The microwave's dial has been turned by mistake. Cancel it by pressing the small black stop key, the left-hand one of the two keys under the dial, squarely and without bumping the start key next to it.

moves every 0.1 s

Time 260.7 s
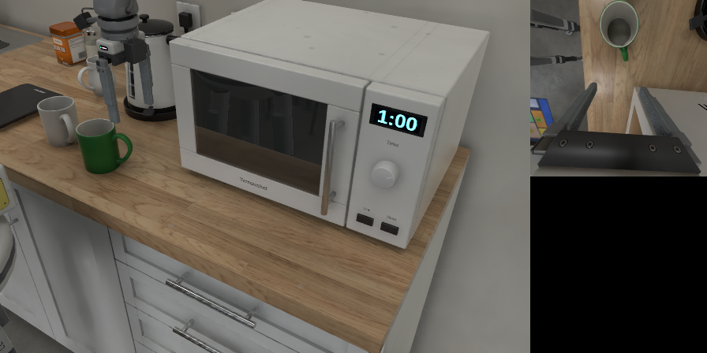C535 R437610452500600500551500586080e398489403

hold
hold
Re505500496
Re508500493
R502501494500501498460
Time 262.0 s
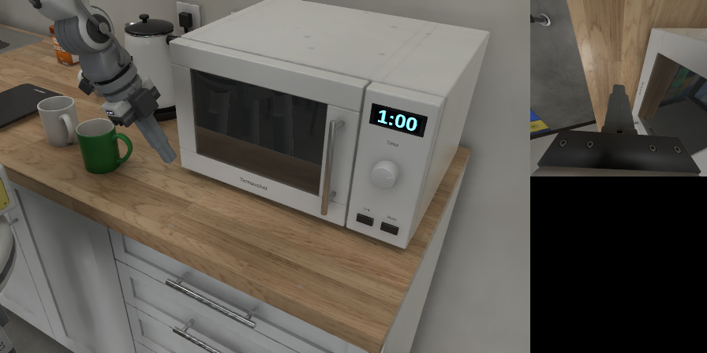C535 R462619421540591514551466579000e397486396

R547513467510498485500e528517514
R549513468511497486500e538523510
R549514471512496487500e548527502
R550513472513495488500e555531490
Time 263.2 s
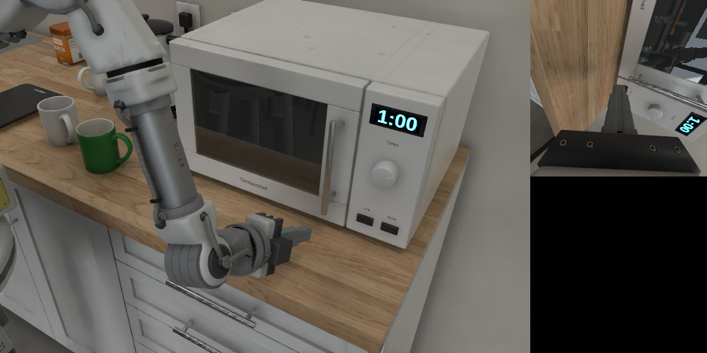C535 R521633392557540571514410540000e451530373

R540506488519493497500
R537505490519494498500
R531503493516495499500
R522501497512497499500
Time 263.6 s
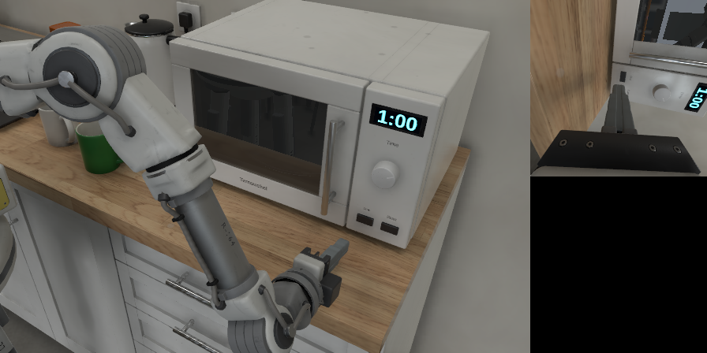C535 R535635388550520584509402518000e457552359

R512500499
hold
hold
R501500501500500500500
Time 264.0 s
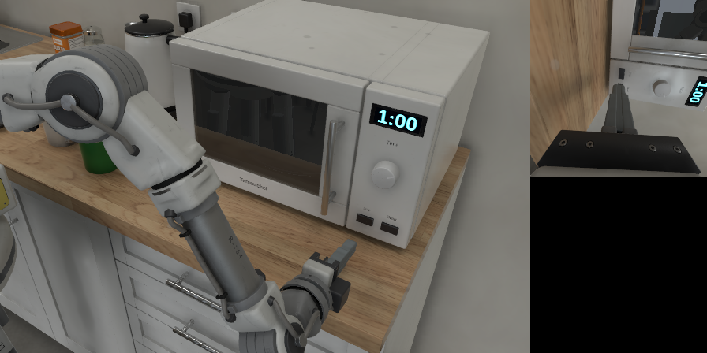C535 R536635388551517585509402515000e458556357

hold
hold
R506504515
R512507529
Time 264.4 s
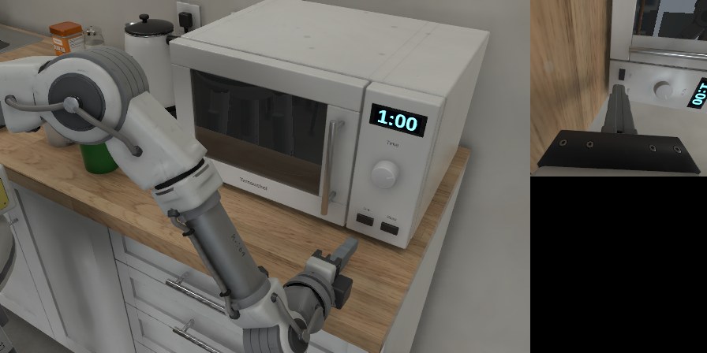C535 R538636392550517585509402515000e458557357

R516507536
R516505530
R513503524
R510501518
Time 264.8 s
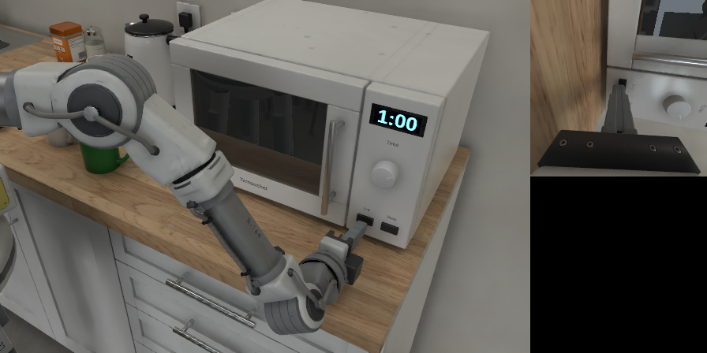C535 R544638404550517585509402515000e459562363

R506500511
R504500507
R503500504
R503500505
hold
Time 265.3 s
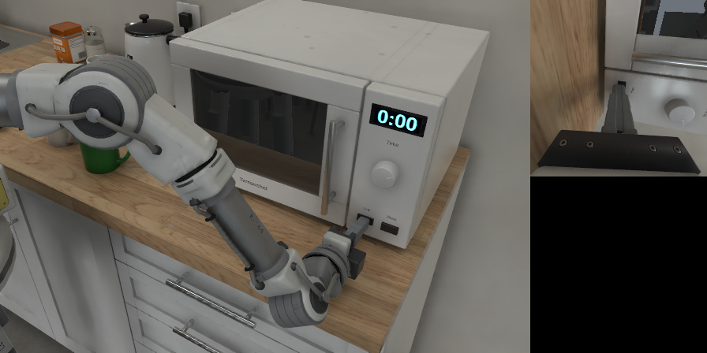C535 R545638405550517585509402515000e459563365

hold
R497500494e500498500
R490499483500500500540e500494495
R482496469500500500540e499488488
R476492460500500500540
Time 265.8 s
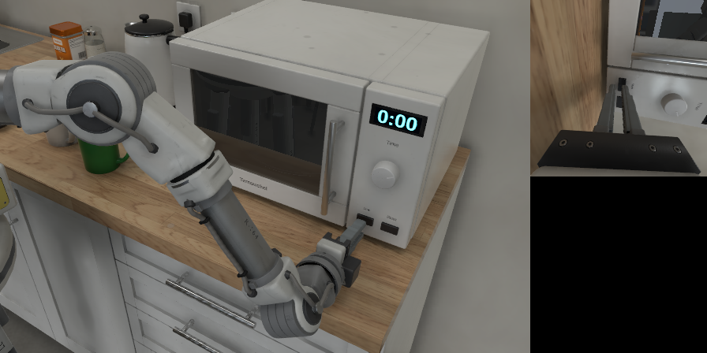C535 R541637399550517585509401515018e459560362

R474487458499500500540
R475482460500499500540
R479482466500499500533
R485486474
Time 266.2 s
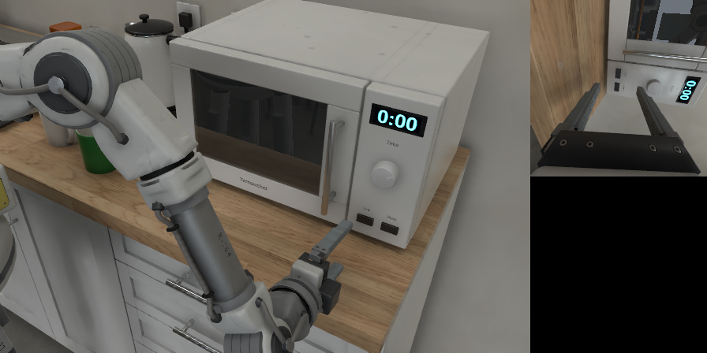C535 R531631382550518585509402515075e457551355

R492491487
R497497495
hold
hold
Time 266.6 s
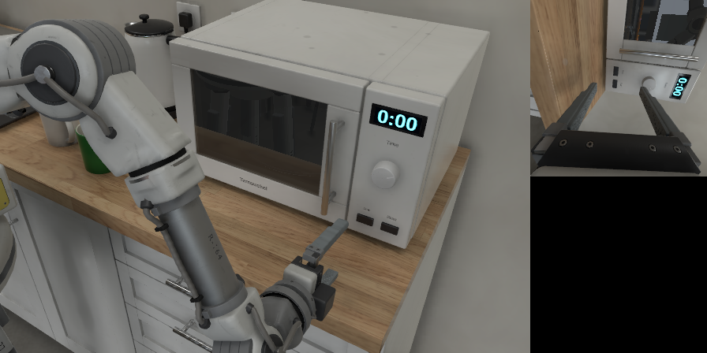C535 R529629379550518585509402515080e456548353

hold
hold
hold
hold
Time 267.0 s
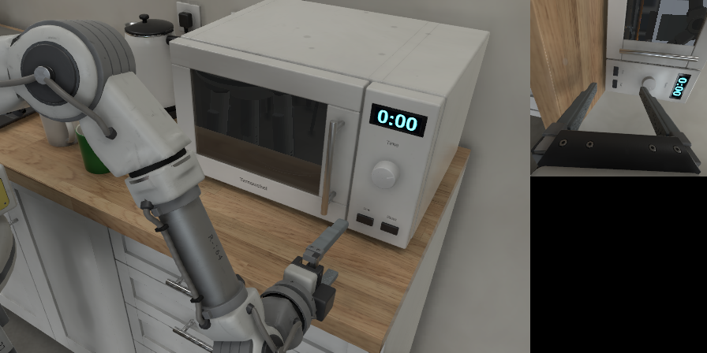C535 R529629379550518585509402515080e456549353

hold
hold
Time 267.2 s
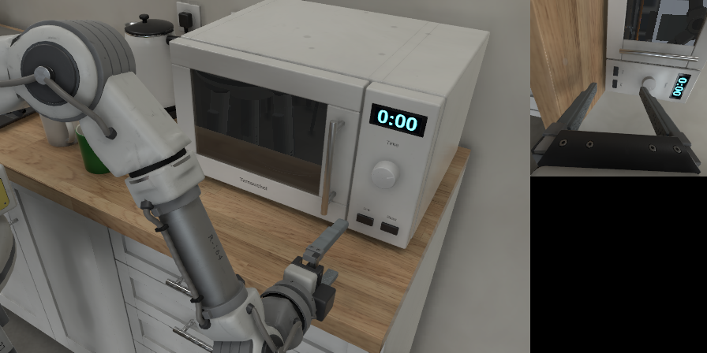C535 R529629379550518585509402515080e456549353

hold
hold
hold
hold
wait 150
done
